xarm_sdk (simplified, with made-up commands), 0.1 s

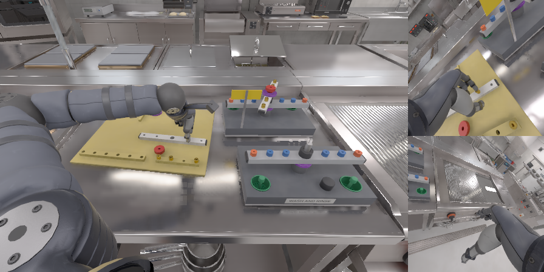R 458 -328 351, 0 0 -100, 100 0 0, 96, tips 15 -12 123, 21 106 124, 4 106 125, -13 107 122, -28 104 102. L 480 447 68, 0 0 -100, -84 -54 0, 17, tips 16 -25 124, 15 -69 125, 7 -44 67, -10 -41 59, -22 -40 54. Base. Head 41 39. Camera 114 57 500, 58 51 -64, 66 -75 0
right.set_servo_cartesian([458.1, -328.3, 350.5, -180.0, 0.0, 90.0])
right.set_gripper_position(850)
right.move_thumb(14.9, -12.0, 123.1)
right.move_index(21.1, 105.6, 124.2)
right.move_middle(3.9, 106.3, 125.3)
right.move_ring(-12.6, 106.7, 121.6)
right.move_little(-28.1, 104.4, 102.2)
left.set_servo_cartesian([480.2, 447.3, 68.1, 180.0, 0.0, -57.1])
left.set_gripper_position(147)
left.move_thumb(15.5, -24.7, 124.2)
left.move_index(14.9, -68.7, 124.9)
left.move_middle(6.7, -43.8, 66.7)
left.move_ring(-9.9, -40.7, 58.6)
left.move_little(-21.7, -39.9, 53.5)
base.move(0.0, 0.0, 0.0)
head.move(41.4, 39.5)

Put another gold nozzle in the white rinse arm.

right.set_servo_cartesian([458.0, -328.8, 350.3, -180.0, 0.0, 90.0])
left.set_servo_cartesian([453.3, 403.0, 71.9, 179.9, 0.1, -57.1])
left.set_gripper_position(151)
left.move_thumb(15.6, -24.9, 123.9)
left.move_index(14.7, -70.3, 124.9)
left.move_middle(6.7, -43.6, 72.4)
left.move_ring(-9.9, -41.1, 62.0)
left.move_little(-20.8, -38.6, 57.3)
